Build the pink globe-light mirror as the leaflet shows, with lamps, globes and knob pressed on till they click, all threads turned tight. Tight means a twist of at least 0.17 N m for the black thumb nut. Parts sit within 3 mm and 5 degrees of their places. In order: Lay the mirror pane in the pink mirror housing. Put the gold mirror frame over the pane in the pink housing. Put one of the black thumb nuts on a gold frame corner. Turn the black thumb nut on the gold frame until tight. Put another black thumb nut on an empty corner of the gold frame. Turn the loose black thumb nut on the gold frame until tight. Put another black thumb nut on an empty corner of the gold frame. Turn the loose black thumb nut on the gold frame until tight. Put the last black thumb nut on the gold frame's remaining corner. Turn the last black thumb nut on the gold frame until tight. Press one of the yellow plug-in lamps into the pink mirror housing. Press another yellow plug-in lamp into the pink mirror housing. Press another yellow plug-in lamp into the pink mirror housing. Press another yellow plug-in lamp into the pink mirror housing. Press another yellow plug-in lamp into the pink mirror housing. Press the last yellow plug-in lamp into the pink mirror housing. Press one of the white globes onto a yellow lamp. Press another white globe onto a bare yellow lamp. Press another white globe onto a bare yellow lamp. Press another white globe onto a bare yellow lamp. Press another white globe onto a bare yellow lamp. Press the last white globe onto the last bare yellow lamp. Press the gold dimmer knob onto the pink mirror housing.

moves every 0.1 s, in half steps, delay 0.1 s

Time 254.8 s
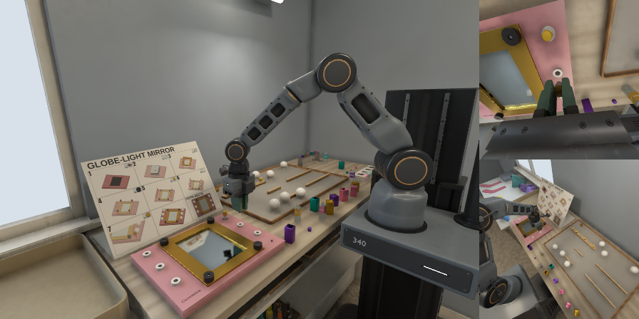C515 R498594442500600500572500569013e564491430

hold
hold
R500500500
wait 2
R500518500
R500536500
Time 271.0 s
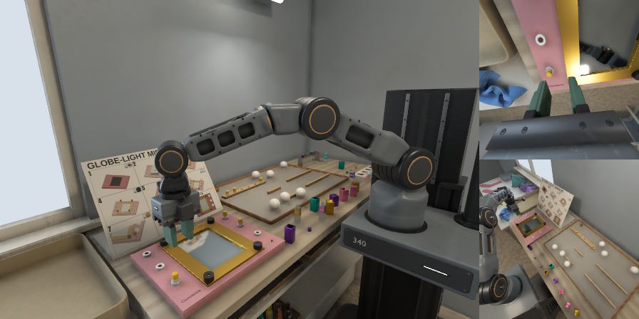C515 R463584388499600500572501569032e544515406

R539500605
R539500605
R539500605
R539500605
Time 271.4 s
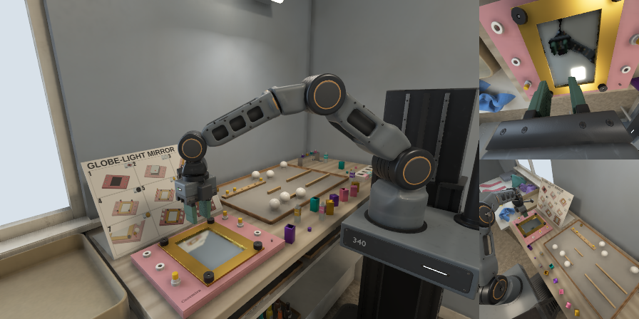C515 R472583410500600499572501569032e551503416

R539500605
R539500605
R537500605
R537498605
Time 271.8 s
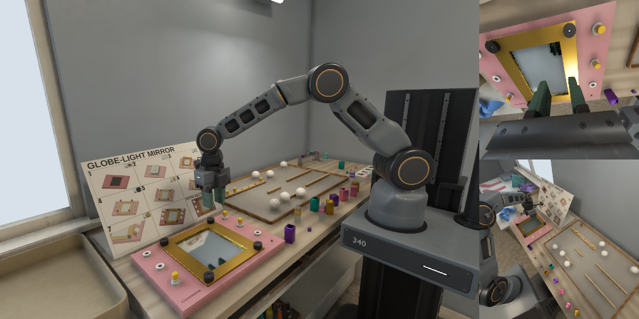C515 R480583432500600499572501569032e557497425

R539500605
R539500605
R539500605
R539500605
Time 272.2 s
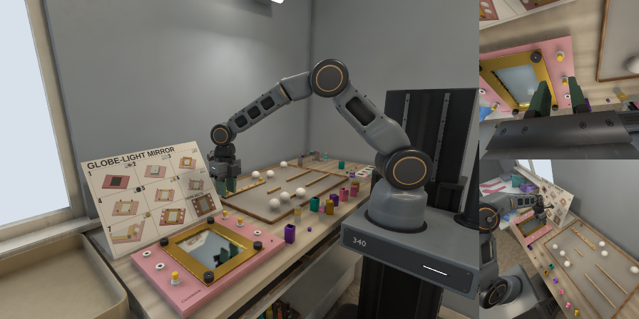C515 R488583453500600499572501569032e561494434

R539500605
R539500605
R539500605
R539500605
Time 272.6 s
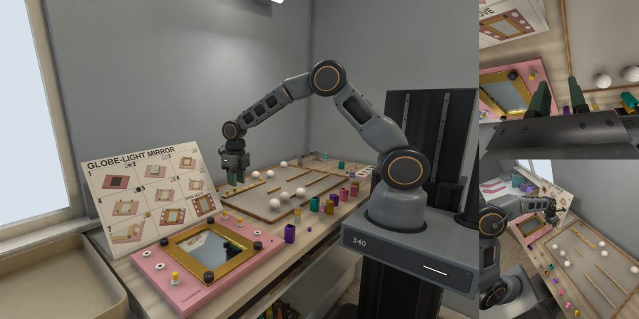C515 R498583478500600499572501569032e565495445

R539500605
R537500605
R537500605
R539500603
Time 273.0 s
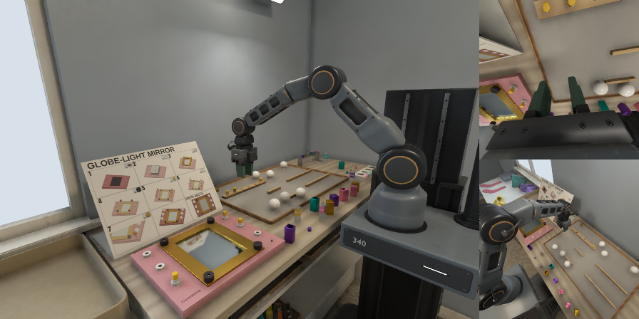C515 R505583497500600499572500569032e567497452

R539500605
R539500605
R539506603
R537512599
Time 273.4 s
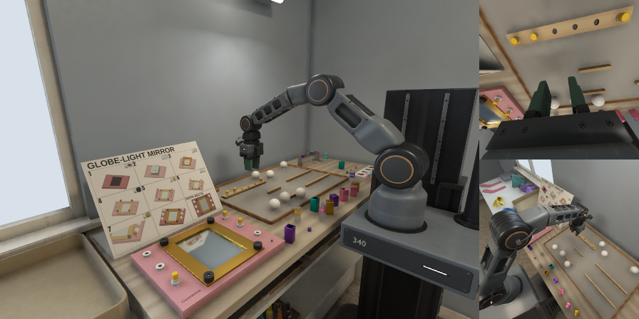C515 R514583519500600499572500569032e569503463

R534524593502500502500
R532534588
R531544580
R526548570
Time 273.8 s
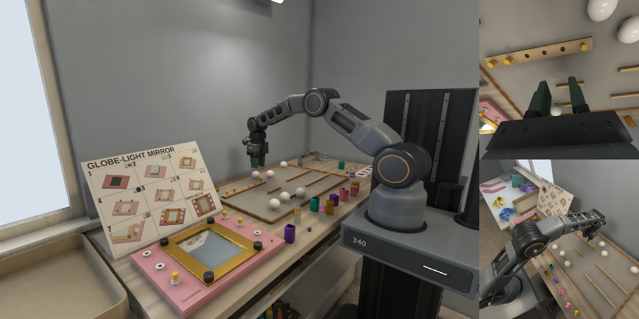C515 R522588541500600500572500569032e570517477

R521544554
R513534539
R508518519
hold
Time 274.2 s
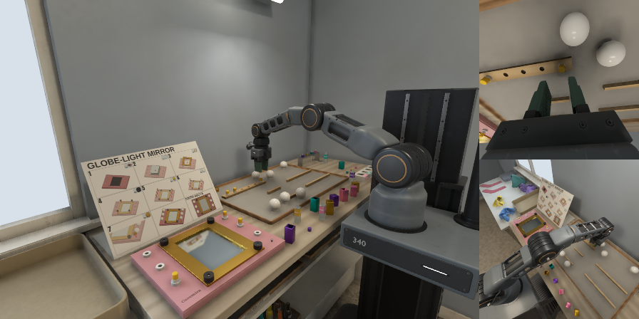C515 R526596551500600500572500569032e571526482

hold
hold
hold
R500500500
hold
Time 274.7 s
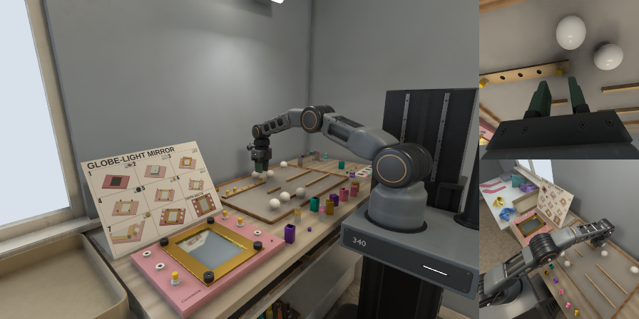C515 R526597552500600500572500569032e571526482

hold
R496520504
R495540506
R494550505
R496540502
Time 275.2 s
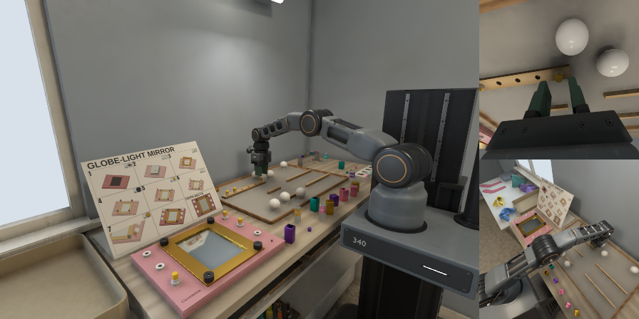C515 R525603553500600500572500569032e570532484

R500534500
R500530502
R500518500
R500506500
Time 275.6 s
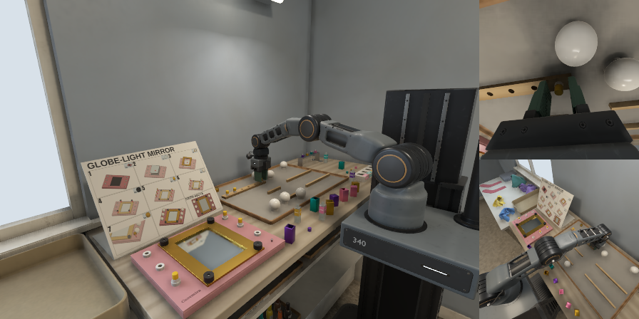C515 R525609553500600500572500569032e569535484

hold
hold
R500500500500500500468
hold
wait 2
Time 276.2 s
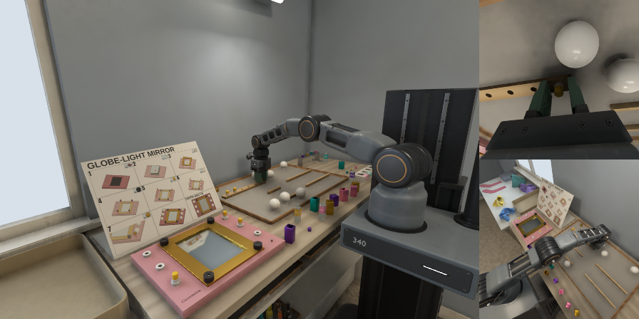C515 R525609553500600500572500569022e569535484

hold
hold
R500494500
R500474500
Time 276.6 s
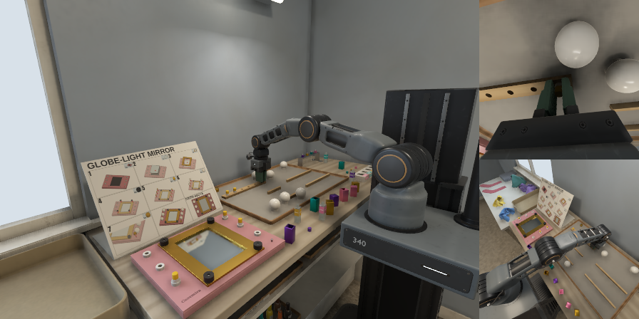C515 R525609553500600500572500569013e569535484

R500446500
R500418496
R499402490
R497404464
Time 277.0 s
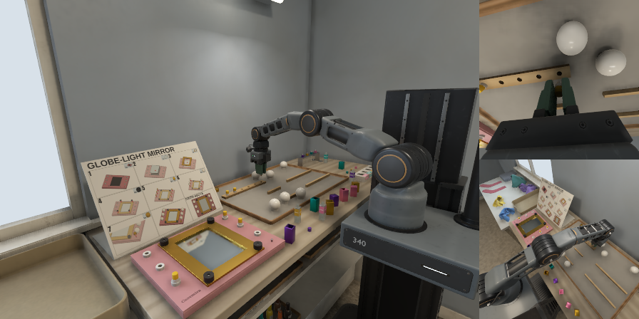C515 R525594552500600500572500569013e571527482

R494422434
R490452409
R489480395
R488496389
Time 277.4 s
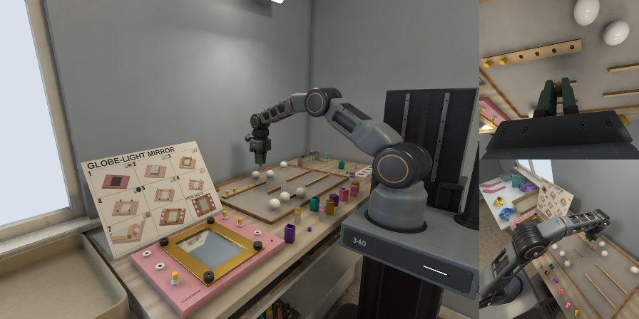C515 R523583535500600501572500569013e572507471

R488498387
R488500385
R488500387
R488500387498500498500
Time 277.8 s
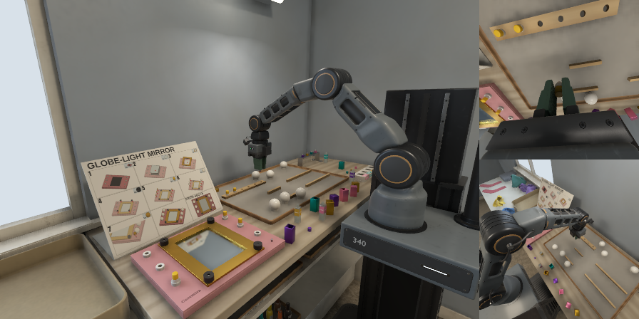C515 R521583511499600501572500569013e574495457

R488500387
R488500387
R488500387
R488500387
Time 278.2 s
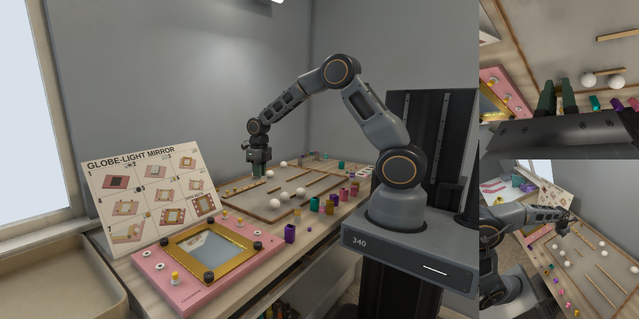C515 R518583491500600500572500569013e575489448

R488500387
R488500387
R488500389
R488504389
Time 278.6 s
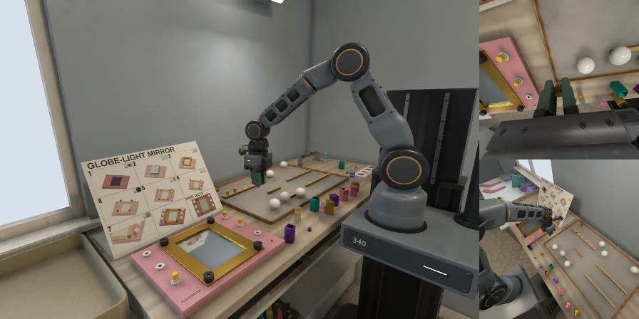C515 R515583464500600500572500569013e578484435

R488508391
R489518397
R488526403
R488538409
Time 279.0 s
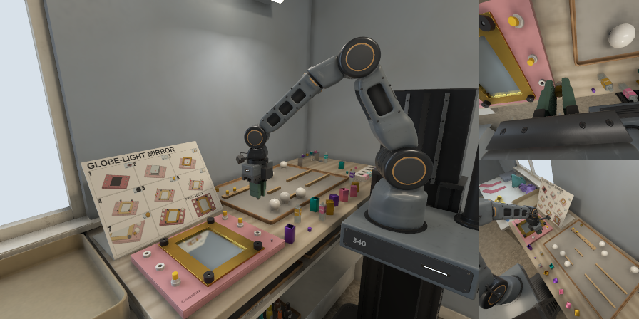C515 R513585445500600500572500569013e578483429

R489542419
R492538436
R496530456
R498516476
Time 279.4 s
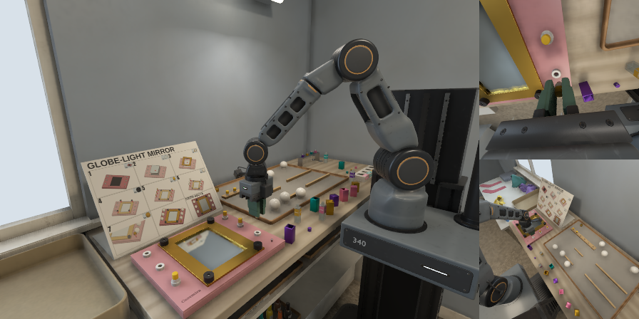C515 R511594429500600500572500569013e572485424

hold
R498500500
hold
hold
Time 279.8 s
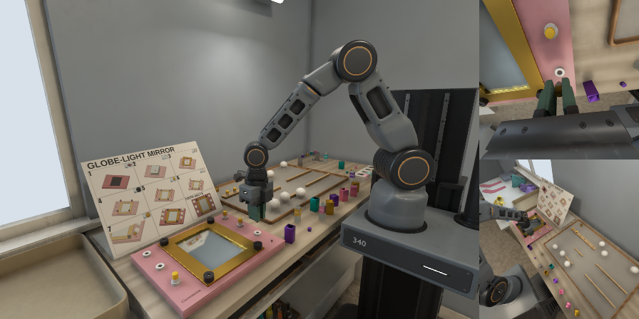C515 R511595428500600500572500569013e572486423

hold
hold
R500518500
R502534502
R502540502
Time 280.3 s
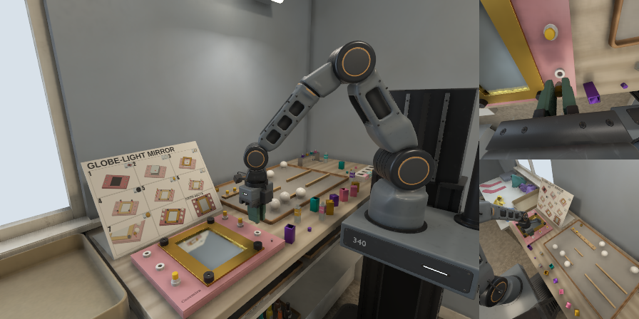C515 R511598428500600500572500569013e569487423

R500532502
R500524500
R500518500
R500516500
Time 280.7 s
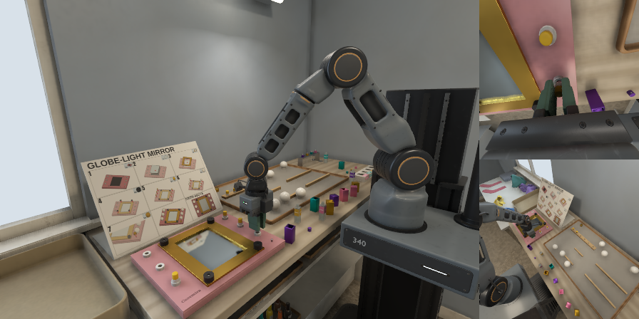C515 R511603428500600500572500569013e567489424

R500516500
R500524500
R500530500
R500536500
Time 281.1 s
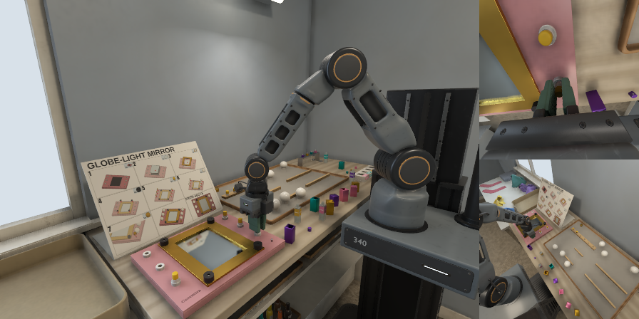C515 R511605428500600500572501569014e565490424

R500528502
R500530502
hold
hold
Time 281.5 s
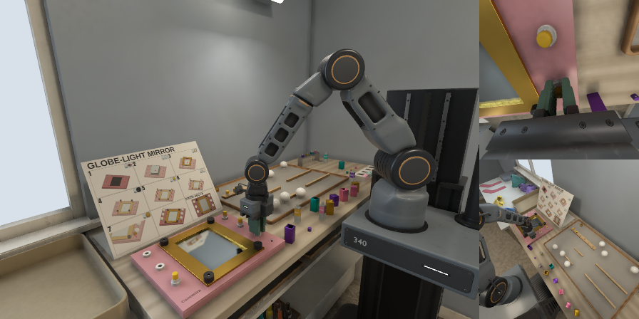C515 R511606428499600499572501569013e564490424

R500520502
R500510502
R500502500
R500496500
R500494500
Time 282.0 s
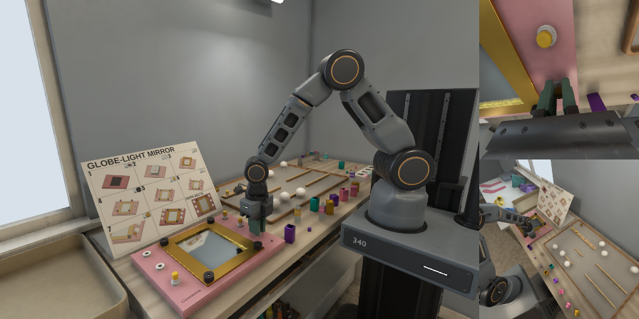C515 R511606428500600500572501569013e565490424

hold
hold
R500494502500500500519
hold
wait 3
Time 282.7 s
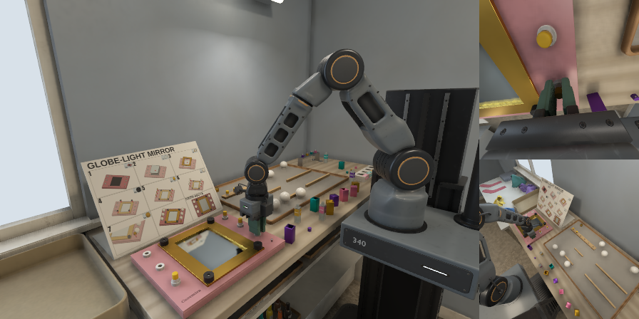C515 R511606428499600500572501570017e565490424

hold
hold
hold
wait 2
R500474500
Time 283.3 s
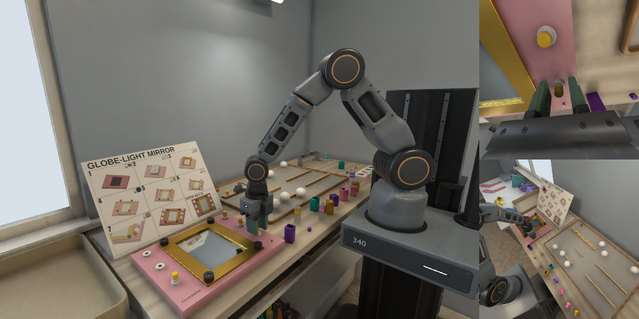C515 R511605428500600500572501569032e565490424

R500444500
R499416508
R496406524
R489420555
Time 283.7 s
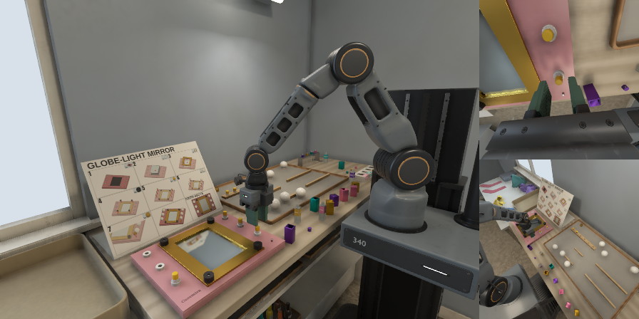C515 R511593429499600500572501569032e574484424

R483446584
R479476604
R478492612
R478500614
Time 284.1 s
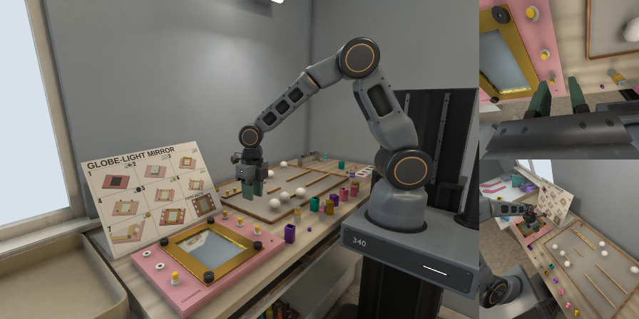C515 R508583447500600499572501569032e574485431

R476502615
R476502613
R478502612
R478502612
